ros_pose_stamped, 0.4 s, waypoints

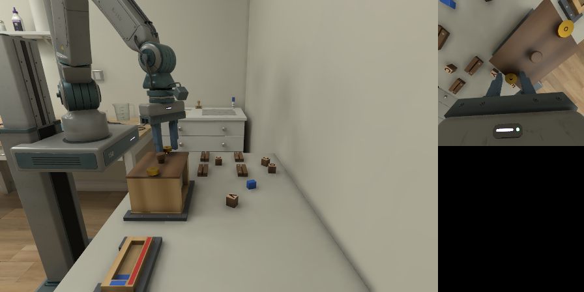R 420 -233 123, 4 -4 -100, -64 -77 0, 38. Base. Camera 564 -781 316, -1 95 -32, 100 1 1
pose: {position: {x: 0.4195, y: -0.2333, z: 0.1228}, orientation: {x: 0.941, y: -0.338, z: 0.026, w: 0.011}}
gripper: {position: 0.0378}
base: {forward: 0.0000, left: 0.0000, turn_left: 0.000}

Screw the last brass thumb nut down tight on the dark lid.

pose: {position: {x: 0.4195, y: -0.2334, z: 0.1212}, orientation: {x: 0.958, y: -0.288, z: -0.001, w: -0.001}}
